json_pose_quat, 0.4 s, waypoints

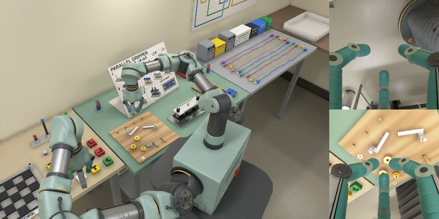R 506 -157 158, -1 -1 -100, -100 -8 1, 20, tips 0 -18 147, 15 9 146, -16 9 146. L 354 322 298, 0 0 -100, 0 -100 0, 50, tips 0 33 147, 29 -16 147, -29 -17 146. Base. Camera -174 647 1130, 39 -63 -67, -84 -55 3
{"right": {"position": [0.506, -0.157, 0.158], "rotation": [0.006, 0.735, -0.678, -0.002], "gripper": 0.020, "thumb": [0.000, -0.018, 0.147], "index": [0.015, 0.009, 0.146], "middle": [-0.016, 0.009, 0.146]}, "left": {"position": [0.354, 0.322, 0.298], "rotation": [0.000, -1.000, 0.000, 0.001], "gripper": 0.050, "thumb": [0.000, 0.033, 0.147], "index": [0.029, -0.016, 0.147], "middle": [-0.029, -0.017, 0.146]}, "base": [0.000, 0.000, 0.000]}

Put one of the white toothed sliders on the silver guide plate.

{"right": {"position": [0.524, -0.120, 0.083], "rotation": [0.003, 0.725, -0.689, 0.001], "middle": [-0.015, 0.008, 0.146]}, "left": {"gripper": 0.051}}
